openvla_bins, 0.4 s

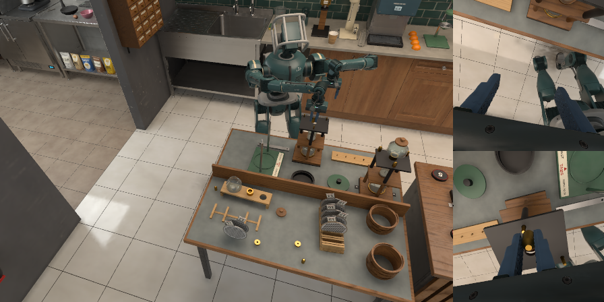R 496 -180 1660, 5 68 73, -95 -19 24, 17. L 633 -343 1816, 4 69 72, -97 -15 20, 79. Base. Camera 1480, -5 -69 -73

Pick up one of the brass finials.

135 140 135 128 126 127 2 128 128 128 128 128 128 183 128 128 128
